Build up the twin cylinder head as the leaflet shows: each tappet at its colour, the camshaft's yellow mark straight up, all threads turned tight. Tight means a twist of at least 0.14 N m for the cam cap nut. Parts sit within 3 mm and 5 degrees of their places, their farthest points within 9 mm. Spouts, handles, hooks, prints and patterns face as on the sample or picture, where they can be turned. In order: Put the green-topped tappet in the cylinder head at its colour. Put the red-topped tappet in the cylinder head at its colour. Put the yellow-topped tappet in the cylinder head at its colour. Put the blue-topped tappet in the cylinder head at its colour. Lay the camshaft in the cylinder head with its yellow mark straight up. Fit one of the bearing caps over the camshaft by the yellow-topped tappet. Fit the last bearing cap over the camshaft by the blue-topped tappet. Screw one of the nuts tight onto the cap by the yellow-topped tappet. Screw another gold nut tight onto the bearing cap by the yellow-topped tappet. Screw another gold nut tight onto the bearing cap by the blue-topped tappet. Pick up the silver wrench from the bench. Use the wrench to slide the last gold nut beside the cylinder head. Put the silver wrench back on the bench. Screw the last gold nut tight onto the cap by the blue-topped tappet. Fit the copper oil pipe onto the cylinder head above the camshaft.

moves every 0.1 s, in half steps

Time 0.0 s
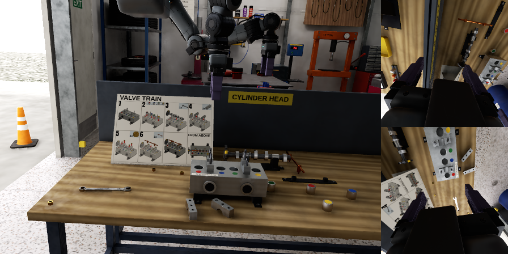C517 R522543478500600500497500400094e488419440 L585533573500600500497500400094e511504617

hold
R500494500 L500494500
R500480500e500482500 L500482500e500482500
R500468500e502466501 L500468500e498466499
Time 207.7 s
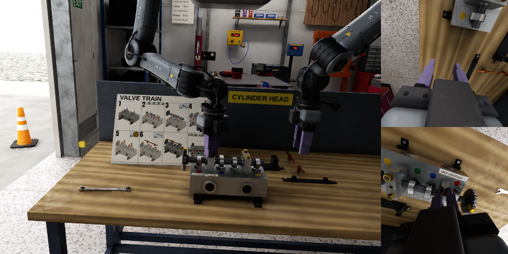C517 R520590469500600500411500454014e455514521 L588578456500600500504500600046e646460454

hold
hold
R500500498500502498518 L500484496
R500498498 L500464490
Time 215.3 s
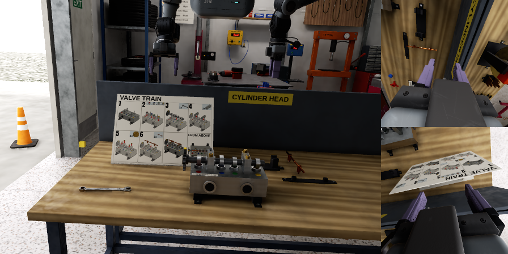C517 R470537565499594466400500503094e463512668 L592535569499600500504500600046e658435580

R420500501
R400500504
R392500504
R390500504e544510438
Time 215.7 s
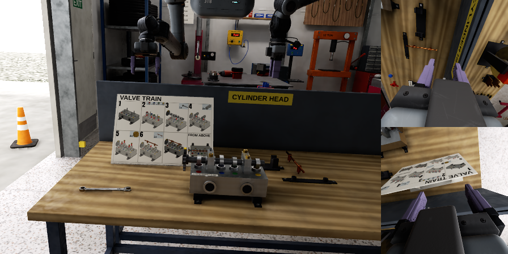C517 R449537565500594466400501503094e484514662 L593535569500600500504500600046e658435580

R390500504e512510434
R394500504
R402498504
R424498503
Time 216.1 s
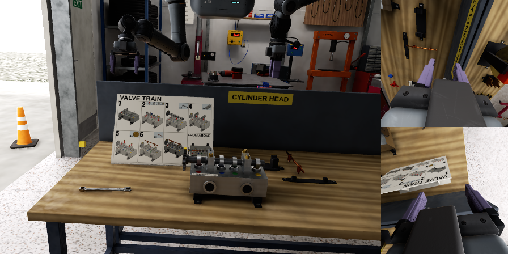C517 R427537566499594466400500503094e485515646 L592535569499600500504500600046e658435580

R452500502
R476500501
hold
hold
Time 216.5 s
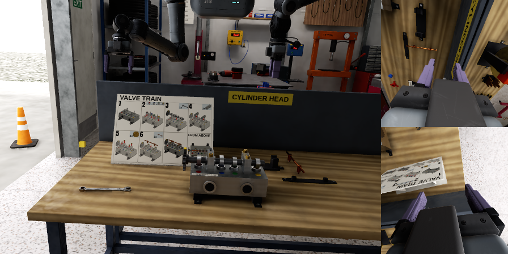C517 R422537566499594466400500503094e483516642 L592535569499600500504500600046e658435580

hold
B501500500
B506500500
B514500500
B522500500
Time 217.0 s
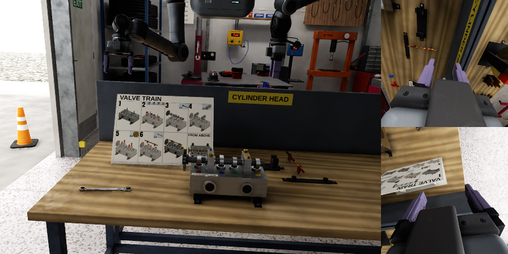C517 R422537564499594466400500503094e483516639 L592535566500600500504500600046e658435577

B530500500
B537500500
B544500499
B551500499
